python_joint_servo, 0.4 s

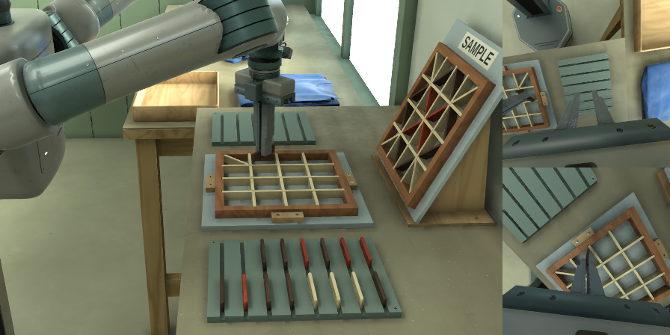R joints 111 -2 -109 89 -68 72 39, 540 132 43, 0 0 -100, 71 -70 0, 5. L joints 121 60 -105 109 -72 96 -132, 530 372 156, 0 0 -100, 0 100 0, 30. Torso joints 599. Camera 455 -1127 602, 4 90 -43, 100 -4 0
right.servo_j([1.939, -0.043, -1.899, 1.552, -1.184, 1.251, 0.679])
right.gripper.move(0.005)
left.servo_j([2.114, 1.055, -1.833, 1.911, -1.257, 1.682, -2.303])
left.gripper.move(0.030)
torso.move(0.599)

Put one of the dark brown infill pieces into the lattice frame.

right.servo_j([1.926, -0.051, -1.912, 1.548, -1.195, 1.246, 0.682])
right.gripper.move(0.000)
left.servo_j([2.114, 1.055, -1.834, 1.910, -1.257, 1.682, -2.304])
